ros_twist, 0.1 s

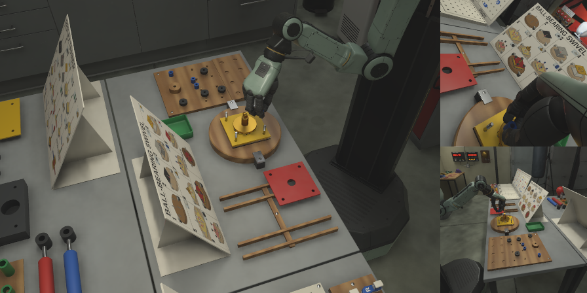R 462 -193 119, 0 -1 -100, 100 0 0, 7, tips 20 41 148, 31 68 150, 8 68 150, -14 52 67. Base. Camera 1275 382 1071, -49 -45 -75, -67 75 -2

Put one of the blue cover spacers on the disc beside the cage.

twist: {linear: {x: 0.017, y: 0.037, z: -0.073}, angular: {x: 0.00, y: 0.00, z: 0.00}}
gripper: {position: 0.000}
thumb: {thumb_x: 0.000, thumb_y: 0.000, thumb_z: 0.000}
index: {index_x: 0.000, index_y: 0.000, index_z: 0.000}
middle: {middle_x: 0.000, middle_y: 0.000, middle_z: 0.000}
ring: {ring_x: 0.000, ring_y: 0.000, ring_z: 0.000}
cmd_vel: {linear: {x: 0.000, y: 0.000}, angular: {z: 0.00}}
